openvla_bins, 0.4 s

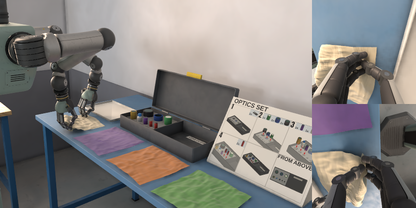R -445 111 1652, 11 92 39, -79 31 -52, 0, tips 0 -6 143, 23 3 144, 0 11 147, -23 3 144. L -416 59 1883, -29 95 8, 75 17 64, 0, tips 0 1 142, 23 -1 144, 0 -10 148, -23 0 144. Base. Camera 647, 2 -95 -30

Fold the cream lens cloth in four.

122 134 125 133 130 124 0 128 128 128 128 128 128 128 128 128 128 128 128 128 128 128 128 128 128 0 128 128 128 128 128 128 128 128 128 128 128 128 128 128 128
